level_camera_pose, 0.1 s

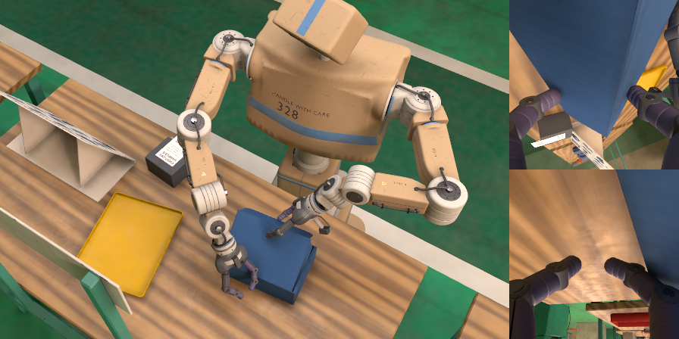R -22 1413 605, 34 84 -43, 79 0 62, 21, tips 0 -20 146, 0 17 146. L 62 1327 759, -64 77 3, -41 -31 -85, 61, tips 0 39 146, 0 -39 146. Base. Camera 2333, 0 81 58, 100 0 0
R494853401534584457579500562021t500500500i500500500 L515832440436577503459469415061t500500500i500500500 B500500500

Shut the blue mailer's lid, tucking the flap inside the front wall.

R495854401534584457579500562024t500500501i500504501 L514835436437577504458470415060t500499500i500502501
